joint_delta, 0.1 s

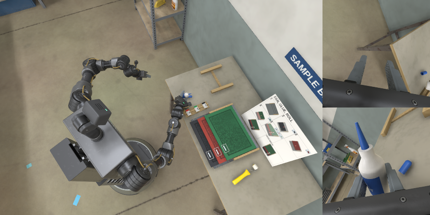R joints 26 0 -33 76 -2 -25 -131, 698 18 848, 84 46 -28, 25 -80 -55, 36. L joints 47 52 -49 111 -69 -41 -22, 569 329 875, 56 -10 -82, 45 -80 40, 40. Torso joints 739. Base. Camera 156 -376 2161, 23 30 -92, 75 -66 -3

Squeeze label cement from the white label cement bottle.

R591489399351482602378464 L500500500500501500499500 B500500500
